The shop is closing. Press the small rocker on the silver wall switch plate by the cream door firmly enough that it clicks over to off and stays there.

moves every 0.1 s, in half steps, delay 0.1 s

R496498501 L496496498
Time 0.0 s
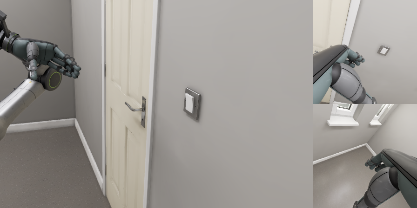C519 R422552309500600500575500434114t518487647i525624648m505625649r485625645l467623622e345561327 L426551463558557442427505432114t518513647i525376648m505376649r485375645l467377622e387574540

Lt508496502i500496499m500499500
Lt544469501i502482492m500489498r500495499l500499500
Lt568433484i504466480m500473495r498486495l497495497
Lt561403460i506460471m500459486r496465482l492489492
Lt514396444i505471476m501456476r495465480l488481484
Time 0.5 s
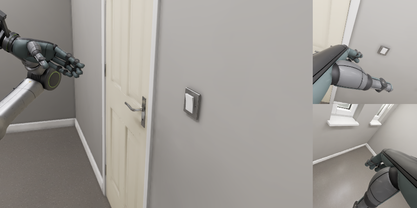C519 R422552309500600500575500434114t518487647i525624648m505625649r485625645l467623622e345560328 L426551463558557442426505432087t587453634i529346633m505348644r483359639l464373620e386574541

Lt480424455m501475483r496471479l489481482
Lt476464479i501494493m500488489r498489491l493488489
Lt488491496i499500499m500497497l497494494
Lt497510509i492527521m499522514r500514511l499500499
Lt491526515i489566532m499586520r503562523l503528517
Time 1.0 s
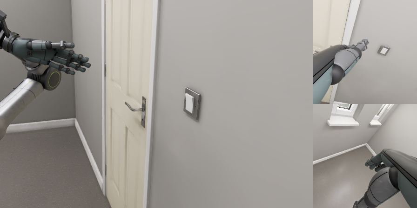C519 R422552309500600500575500434114t518487647i525624648m505625649r485625645l467623622e345560328 L426551463558557442426505432031t571382593i529340627m505325629r480334623l454357606e386574541

Lt478542513i491594523m501620481r507608495l513576511
Lt463552499i498581506m503596447r508601450l518592475
Lt466544491i500547496m503543445r505557438l514565449
Lt477528493i501518496r502514460l509523455
Lt491510496i500504499m500501493
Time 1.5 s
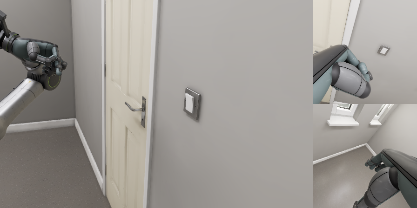C519 R422552309500600500575500434114t518487647i525624648m505625649r485625645l467623622e345560328 L426551463558557442427505432000t530445599i520440649m507448591r488452583l472454577e386574541

Lt498502498r500500496l501500494
L505498496506500498500t498501498i500501500m500500499
L518496493513502497500t498501498
L536496487525504493500
L555496482535506490500
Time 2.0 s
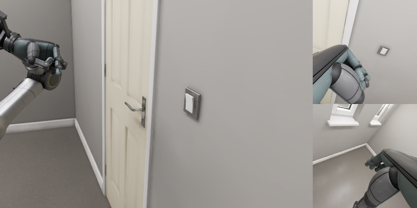C519 R422552309500600500575500434114t518487647i525624648m505625649r485625645l467623622e345560328 L429551462558560445426510434000t526447596i520443648m507448589r488452579l473454571e386573540

L566498477542508489500
L574498477547510488500t499500500
L575498478546510486500
L573498479547510485500
L575500481547510485500
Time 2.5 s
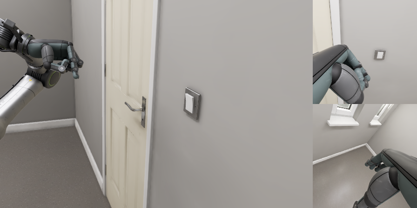C519 R422552309500600500575500434114t518487647i525624648m505625649r485625645l467623622e345560328 L444551459560571462424535446000t525447596i520443648m507448589r488452579l473454571e388570537

L575500481547510485500
L575502481547510485500
L576502483547510485500
L574502484547510485500
L574504484547512485500
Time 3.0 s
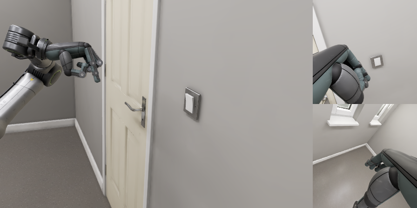C519 R422552309500600500575500434114t518487647i525624648m505625649r485625645l467623622e345560328 L461553457564575482425557467000t525447596i520443648m507448589r488452579l473454571e390566533

L573506485544512485500
L576506485544512485500
L574508487544512485500
L572508488547512485500
L571508489547512485500
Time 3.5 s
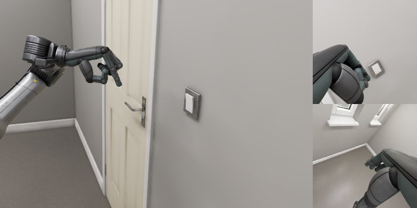C519 R422552309500600500575500434114t518487647i525624648m505625649r485625645l467623622e345560328 L477554455570571501429570495000t525447596i520443648m507448589r488452579l473454571e395566530

L572510491546512484500
L573510492546512484500
L573512492546512484500
L572514494546512484500
L569514493546512484500
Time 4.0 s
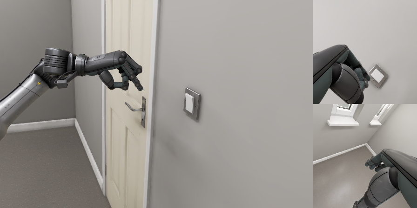C519 R422552309500600500575500434114t518487647i525624648m505625649r485625645l467623622e345560328 L493557454577561517437573525000t525447596i520443648m507448589r488452579l473454571e399566527

L569514496546512484500
L568516499546512484500
L567516500546512484500
L565518501546514484500
L562518504543512483500
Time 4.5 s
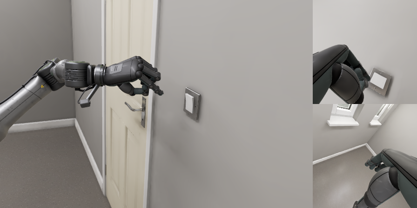C519 R422552309500600500575500434114t518487647i525624648m505625649r485625645l467623622e345560328 L508560454585545528447567553000t525447596i520443648m507448589r488452579l473454571e403568525

L558518505541512485500
L549516504537510486500
L541514503531510488500
L529510505524508491500
L519506505518506493500
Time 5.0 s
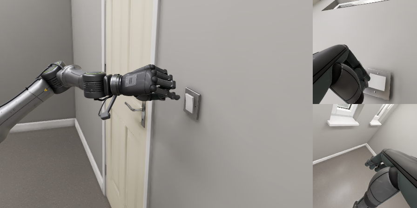C519 R422552309500600500575500434114t518487647i525624648m505625649r485625645l467623622e345561327 L519563455590529532457555572000t525447596i520443648m507448589r488452579l473454571e406571525

L511504504
L503500503506502498500
hold
hold
hold
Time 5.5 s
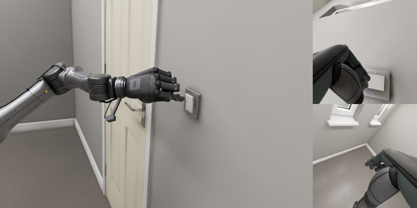C519 R422552309500600500575500434114t518487647i525624648m505625649r485625645l467623622e345560327 L521563455591526531459552575000t525447596i520443648m507448589r488452579l473454571e407572525

hold
hold
L506494508
L517492512
L524492514
L524494514
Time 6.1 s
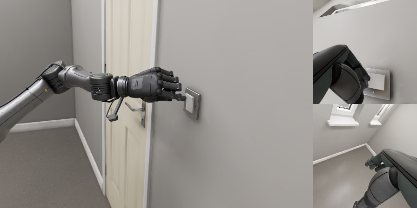C519 R422552309500600500575500434114t518487647i525624648m505625649r485625645l467623622e345560327 L524563457591526532459552575000t525447596i520443648m507448589r488452579l473454571e406568523

L520496512
L521498514i500501500
L518498513
R498500501 L516500513i500498501
L497502503
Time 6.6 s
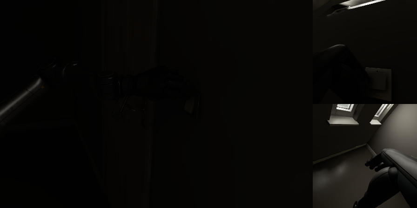C519 R422552309500600500575500434114t518487647i525624648m505625649r485625645l467623622e345560328 L526562456592526531460552576000t525448596i521449646m507448589r488452579l473454571e405564520

L476504489
R500500503 L448504467i499493502
L422500447i499495502
L410492439i499498501
R491496495 L418492446i500501500
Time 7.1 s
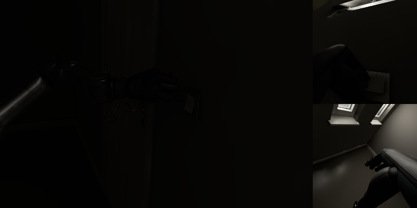C519 R423552309500600500575500434114t518487647i525624648m505625649r485625645l467623622e345561327 L517563450591526531460552575000t525447596i520441649m507448589r488452579l473454571e403562521

R494498499 L440498461
L460500476
L477500488
R496500501
hold
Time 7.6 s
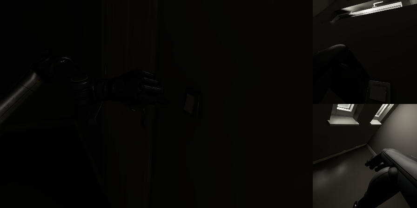C519 R422552309500600500575500434114t518487647i525624648m505625649r485625645l467623622e345560328 L509563444591526531460552575000t525447596i521443648m507448589r488452579l473454571e400557518

hold
hold
R496498501
hold
hold
hold
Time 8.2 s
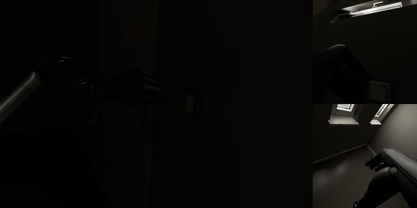C519 R422552309500600500575500434114t518487647i525624648m505625649r485625645l467623622e345561327 L509563444591526531459552575000t525447596i521443648m507448589r488452579l473454571e400557518

hold
L493494501
L491494502
hold
hold
L496496501
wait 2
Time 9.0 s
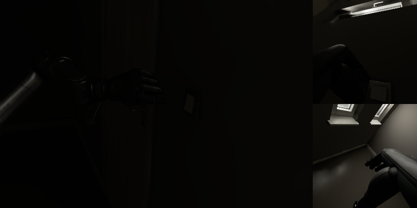C519 R422552309500600500575500434114t518487647i525624648m505625649r485625645l467623622e345561327 L509562444591526531459552575000t525447596i521443648m507448589r488452579l473454571e400558519

Li500499501
Lt500500513i499486503m500500507r500501502
Lt498512537i499470505m498491531r500501521l501502510
Lt494541551i499446502m497462554r498483551l500495538
Lt494562537i503448499m497436550r497445562l495463557
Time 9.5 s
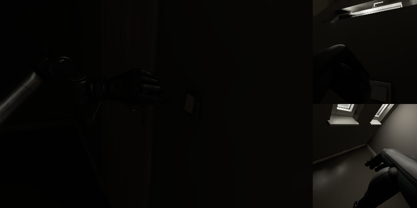C519 R422552309500600500575500434114t518487647i525624648m505625649r485625645l467623622e345561327 L509562444591526531459552575011t522458632i520418653m506440621r488453602l472458584e400558519

Lt496553516i505464497m498443528r497429543l495423540
Lt499527501i505480496m501464507r499446516l495432515
Lt500509499i503488497m501483500r500475500
Lt500504499i501493498r500487499l498487494
Lr500491499
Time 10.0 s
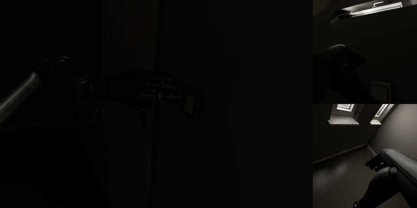C519 R422552309500600500575500434114t518487647i525624648m505625649r485625645l467623622e345561327 L509562444591526531459552575114t518511648i525377649m505377649r485381645l467381625e400558519

hold
hold
hold
hold
hold
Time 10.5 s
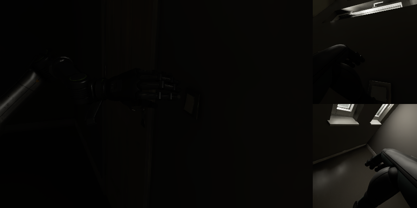C519 R422552309500600500575500434114t518487647i525624648m505625649r485625645l467623622e345561327 L509562444591526531459552575114t518513647i525376648m505375649r485375645l467380624e400558519

hold
hold
hold
hold
hold
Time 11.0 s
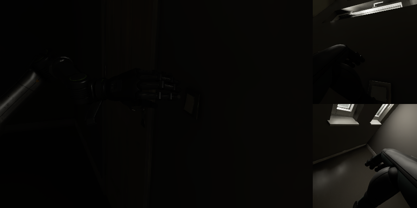C519 R422552309500600500575500434114t518487647i525624648m505625649r485625645l467623622e345561327 L509562444591526531459552575114t518513647i525376648m505375649r485375645l467380624e400558519

done
